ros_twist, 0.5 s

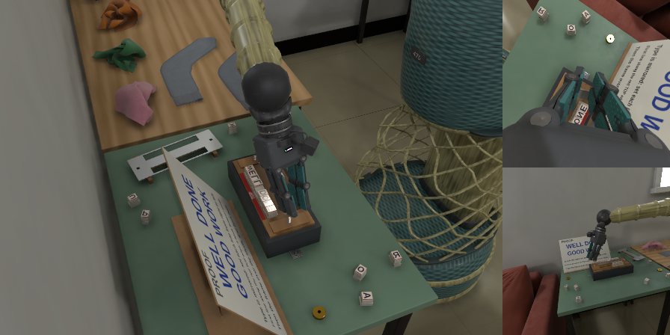R 701 324 135, -8 41 -91, 97 22 2, 19. Camera 973 863 822, -24 -67 -70, -94 35 -2

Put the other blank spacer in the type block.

twist: {linear: {x: -0.047, y: -0.159, z: -0.024}, angular: {x: 0.03, y: 0.00, z: -0.38}}
gripper: {position: 0.000}
